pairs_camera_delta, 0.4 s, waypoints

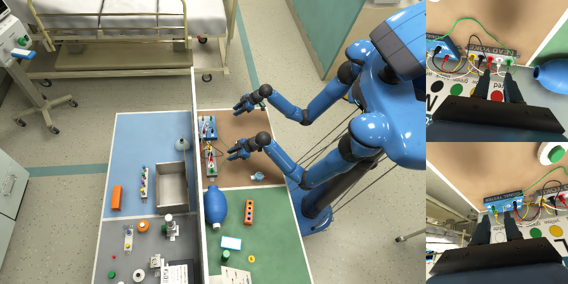R 134 -182 1545, -66 40 64, 1 85 -53, 32. L 90 70 1388, -66 37 66, -3 86 -52, 32. Base. Camera 1338, 4 -55 -83

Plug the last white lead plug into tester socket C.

R: position x=+52 y=-13 z=-4 rotation rx=+0.6 ry=+3.0 rz=+0.4 | L: position x=+25 y=-9 z=-16 rotation rx=+0.8 ry=+3.4 rz=+1.4 | base forward=+0 left=+0 turn_left=+0.0
